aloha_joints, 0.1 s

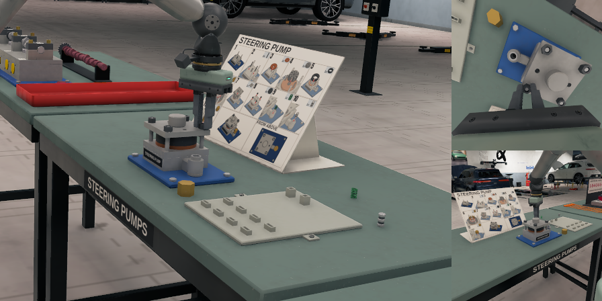R joints -27 39 -40 90 28 61 130, 602 -4 106, 0 0 -100, -49 87 0, 16. Torso joints 516. Base. Camera -182 -1392 460, 50 83 -25, 86 -50 7
[-0.470, 0.685, -0.704, 1.574, 0.491, 1.062, 2.265, 0.14, 0.516, 0.000, 0.000, 0.000]

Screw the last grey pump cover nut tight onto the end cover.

[-0.468, 0.683, -0.703, 1.577, 0.489, 1.060, 2.257, 0.28, 0.516, 0.000, 0.000, 0.000]
